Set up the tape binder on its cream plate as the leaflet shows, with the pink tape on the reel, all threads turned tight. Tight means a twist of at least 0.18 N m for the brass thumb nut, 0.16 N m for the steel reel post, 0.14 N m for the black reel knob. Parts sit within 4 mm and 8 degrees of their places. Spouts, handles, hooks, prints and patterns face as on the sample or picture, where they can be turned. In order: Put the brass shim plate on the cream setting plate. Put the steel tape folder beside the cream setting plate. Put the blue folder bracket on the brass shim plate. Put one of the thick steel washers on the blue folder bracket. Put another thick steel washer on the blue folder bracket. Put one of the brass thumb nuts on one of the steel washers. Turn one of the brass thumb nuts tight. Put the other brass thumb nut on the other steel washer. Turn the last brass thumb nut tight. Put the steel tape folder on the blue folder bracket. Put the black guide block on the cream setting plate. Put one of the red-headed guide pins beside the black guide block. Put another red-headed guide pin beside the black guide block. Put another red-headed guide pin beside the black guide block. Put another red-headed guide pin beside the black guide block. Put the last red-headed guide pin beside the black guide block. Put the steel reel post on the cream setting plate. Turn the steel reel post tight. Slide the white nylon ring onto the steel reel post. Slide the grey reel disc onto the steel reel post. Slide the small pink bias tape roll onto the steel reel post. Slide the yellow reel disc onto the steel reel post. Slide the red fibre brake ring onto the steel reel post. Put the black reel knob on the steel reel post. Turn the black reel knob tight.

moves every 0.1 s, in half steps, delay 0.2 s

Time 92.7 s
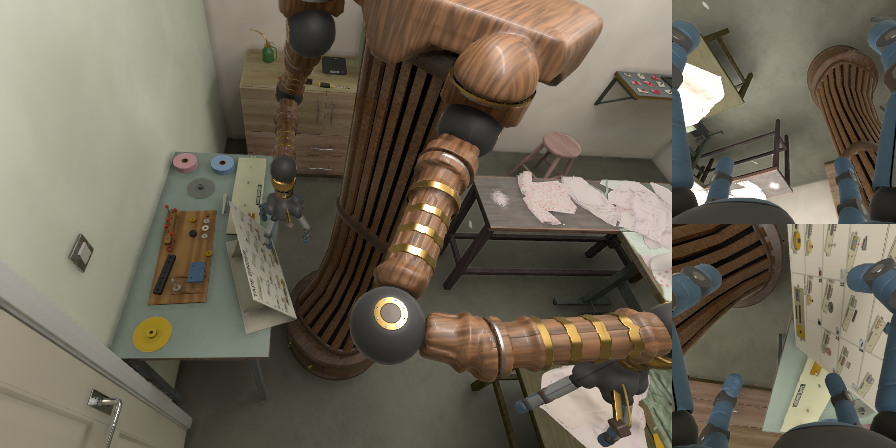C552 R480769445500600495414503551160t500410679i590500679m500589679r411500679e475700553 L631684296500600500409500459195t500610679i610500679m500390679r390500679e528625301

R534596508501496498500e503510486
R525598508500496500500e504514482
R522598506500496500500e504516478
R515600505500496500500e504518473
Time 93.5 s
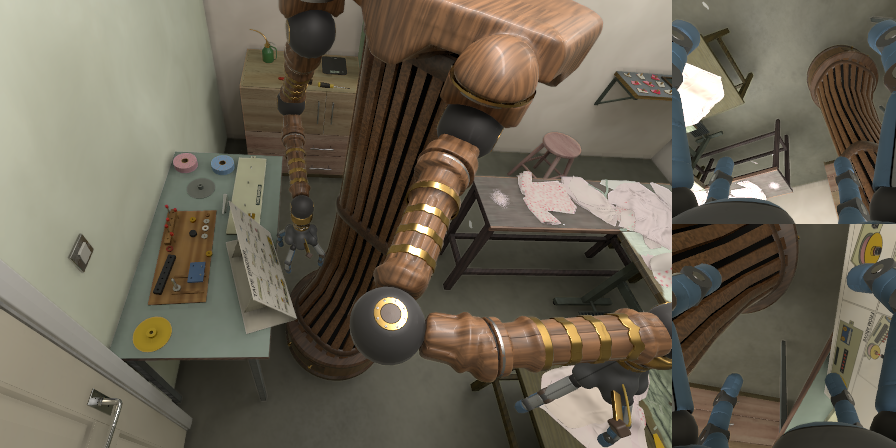C552 R493813447500600498411501545160t500410679i590500679m500589679r411500679e477706545 L631684296500600500409500459195t500610679i610500679m500390679r390500679e528625301

R501532503500496500500
R499514502
hold
R500500504
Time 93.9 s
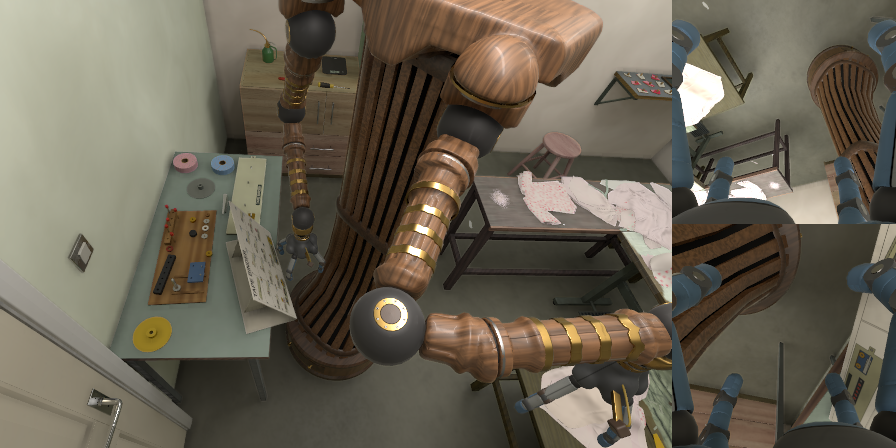C552 R494825447500600500410500543160t500410679i590500679m500589679r411500679e478709540 L631684296500600500409500459195t500610679i610500679m500390679r390500679e528625301

R501500503
hold
R496498500
R491500500
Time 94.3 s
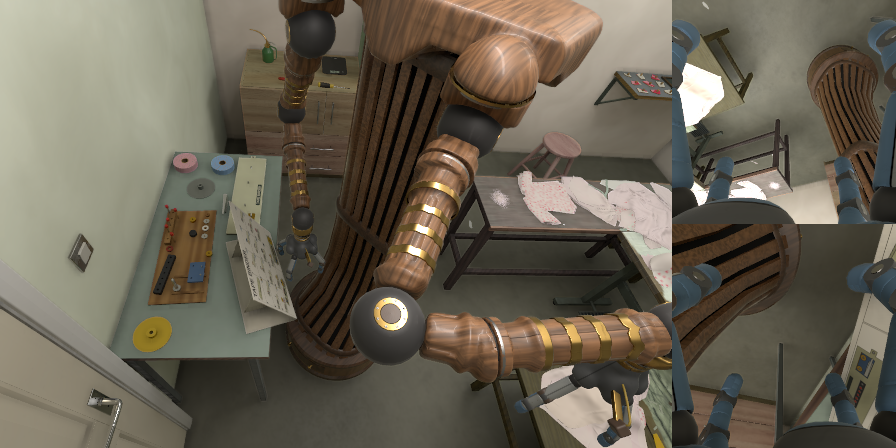C552 R493826448500600500409500542160t500410679i590500679m500589679r411500679e478709540 L631684296500600500409500459195t500610679i610500679m500390679r390500679e528625301

R489500499
R489500499
R490498497
R490498497
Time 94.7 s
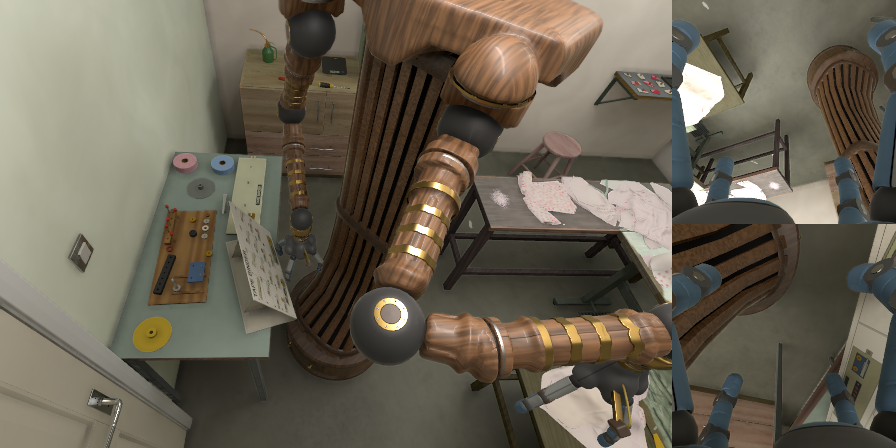C552 R492826447500600500409500542160t500410679i590500679m500589679r411500679e478709540 L631684296500600500409500459195t500610679i610500679m500390679r390500679e528625301

R489500499
R490500497
R494500495500502500500
R495500493500504500500
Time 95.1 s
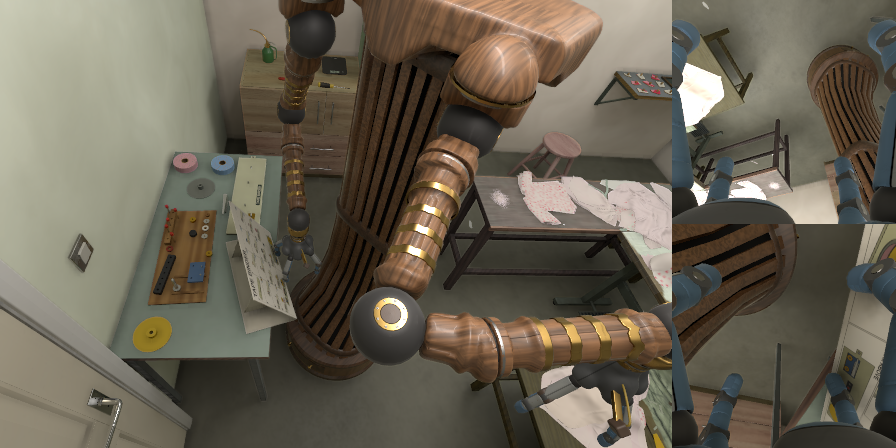C552 R490826446500600500409500542160t500410679i590500679m500589679r411500679e478709539 L631684296500600500409500459195t500610679i610500679m500390679r390500679e528625301

R495500491
R495500491500504500500
R495500491i502501500
R495500491500504500500
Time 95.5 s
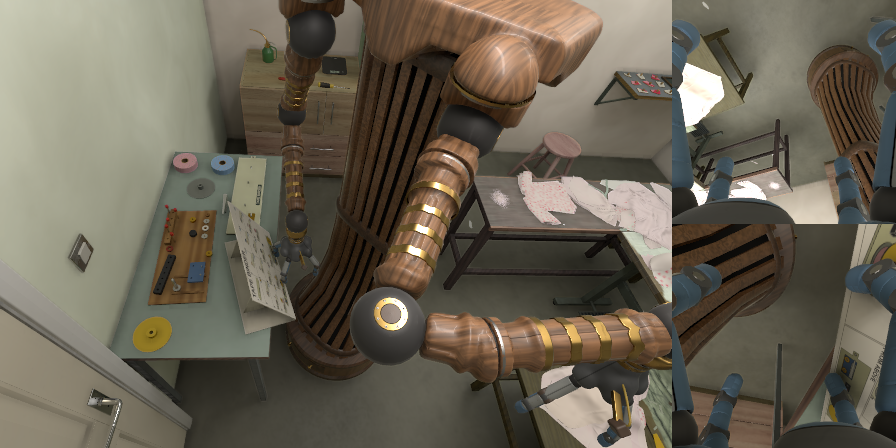C552 R488826444500600500410500544160t500410679i588499679m500589679r411500679e478710538 L631684296500600500409500459195t500610679i610500679m500390679r390500679e528625301

R495500491500504500500i503501500e497504488
R497500492500504500500i504501500
R497500492500504500500i504501500
R495500491500504500500i504501500
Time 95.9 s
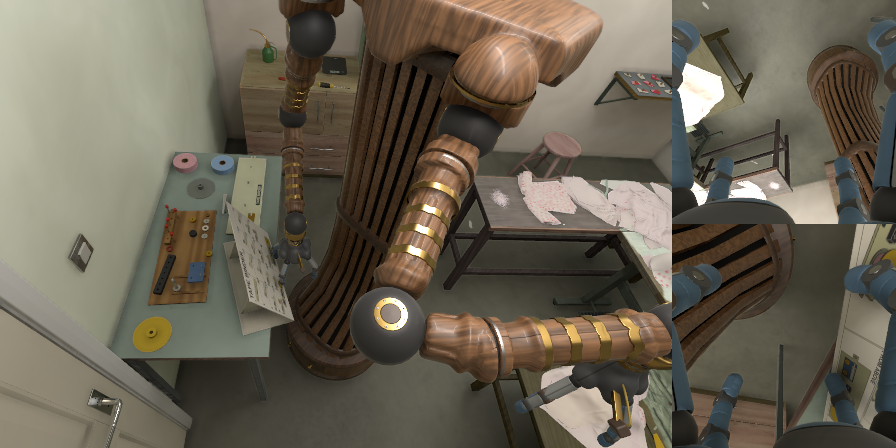C552 R487826442500600500412500547160t500410679i588499679m500589679r411500679e479711536 L631684296500600500409500459195t500610679i610500679m500390679r390500679e528625301

R495500491500504500500
R497500492500504500500
R497500492500504500500i504501500
R495500491500504500500
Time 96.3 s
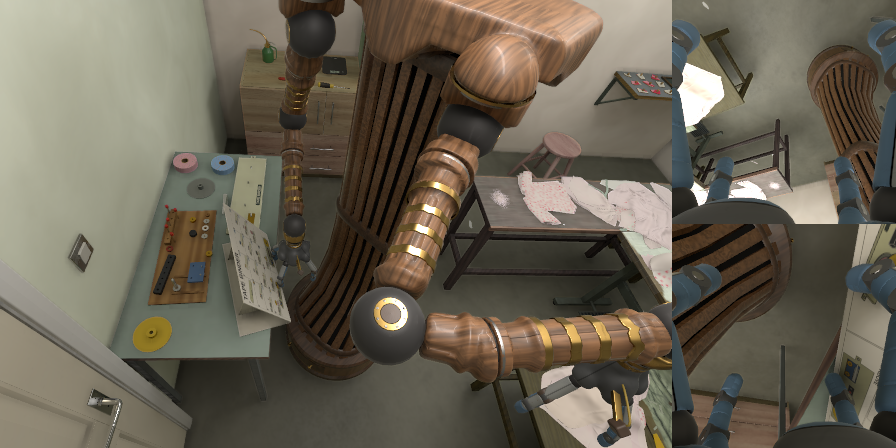C552 R487826440500600500413500549160t500410679i589500679m500589679r411500679e479712534 L631684296500600500409500459195t500610679i610500679m500390679r390500679e528625301

R495500491500504500500
R495500491500504500500i503501499
R495498491500504500500
R497498492500504500500
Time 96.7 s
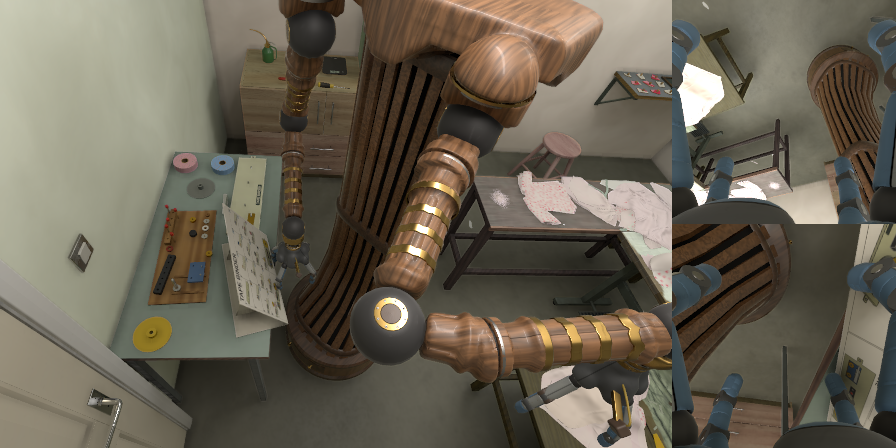C552 R486826437500600500414500552160t500410679i590500679m500589679r411500679e480713532 L631684296500600500409500459195t500610679i610500679m500390679r390500679e528625301

R496500494i502502499
R495500493500504500500
R495500491i502501500
R497500492500504500500
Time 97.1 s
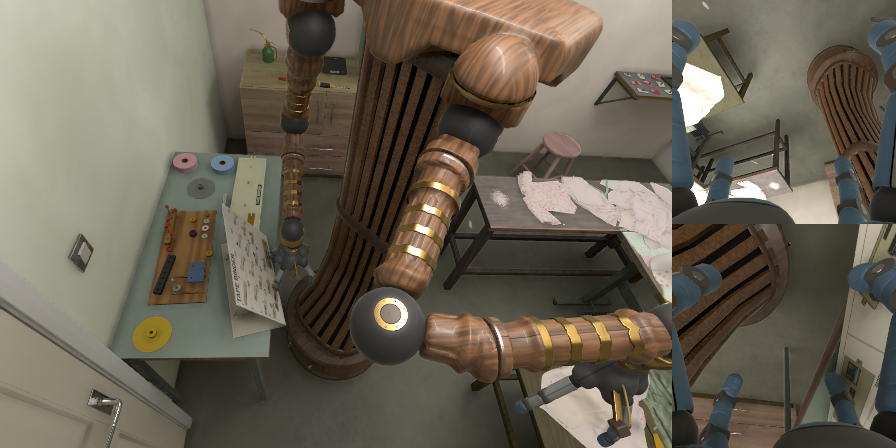C552 R485826435500600500416500554160t500410679i590500679m500589679r411500679e481714530 L631684296500600500409500459195t500610679i610500679m500390679r390500679e528625301

R497500492
R495500491500504500500
R495500491500504500500
R497500492500504500500
